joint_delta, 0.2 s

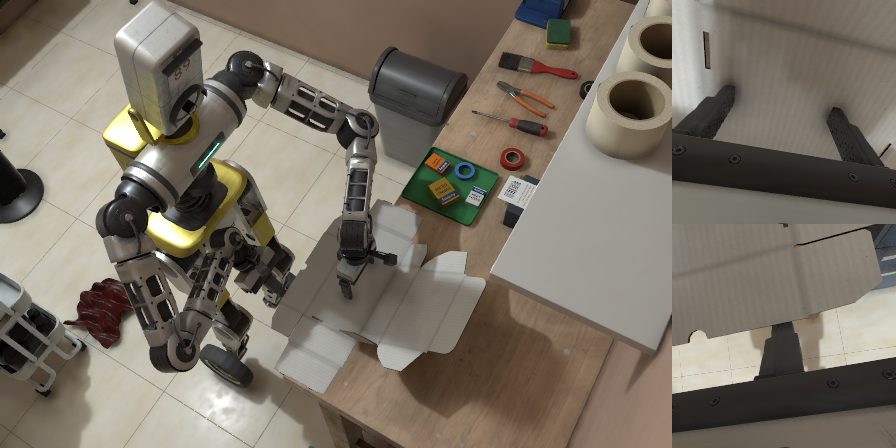R joints 48 33 -106 134 2 -98 102, 292 -85 -6, 60 2 -80, 3 -100 0, 0. L joints 62 17 -77 86 63 -92 66, 444 38 15, 0 0 -100, 2 -100 0, 99. Torso joints 485. Base. Camera 901 -566 1560, -33 39 -86, 85 52 -9

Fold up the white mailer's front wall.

R521502502491508514498501 L497494491490494501501501 B500500500
